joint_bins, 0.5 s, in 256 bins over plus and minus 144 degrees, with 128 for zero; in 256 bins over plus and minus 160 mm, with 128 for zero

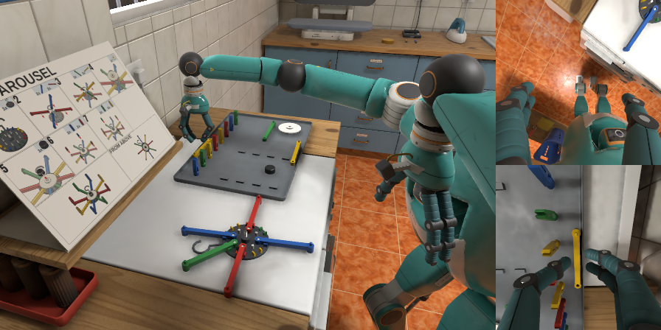R joints 105 73 -66 40 -88 97 -157, 611 -521 65, 1 4 -100, 86 -52 -1, 21, tips 0 -19 145, 12 18 147, -12 19 147. L joints 118 64 -42 124 -58 112 6, 346 136 206, 0 0 -100, 0 -100 0, 126, tips 0 75 145, 12 -74 147, -12 -74 147. Torso joints 381. Base. Camera 707 483 589, -22 -82 -54, -97 26 -1

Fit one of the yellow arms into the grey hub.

127 129 128 129 129 127 129 41 128 128 128 128 128 128 128 128 128 128 128 128 128 128 128 128 255 128 128 128 128 128 128 128 128 128 128 128 128 128
